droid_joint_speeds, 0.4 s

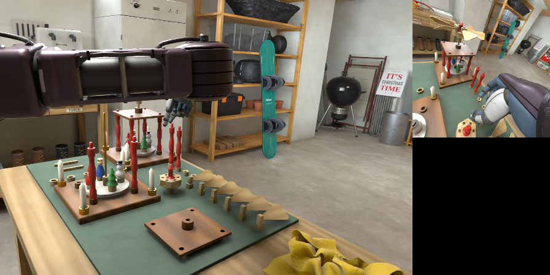R joints 99 58 -99 96 89 -48 41, 569 -195 228, -4 34 -94, 99 10 0, 18, tips 12 18 104, 13 61 106, 6 37 63, -8 34 55, -18 33 50. Torso joints 621. Base. Camera -209 -584 422, 91 32 -26, 34 -94 6

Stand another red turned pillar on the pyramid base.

[-0.04, -0.55, -0.10, -0.61, -0.45, -0.05, 0.88, 0.77, 0.000, 0.000, 0.000, 0.000, 0.000, 0.000, 0.000, 0.000, 0.000, 0.000, 0.000, 0.000, 0.000, 0.000, 0.000, 0.000, 0.000, 0.000, 0.000]
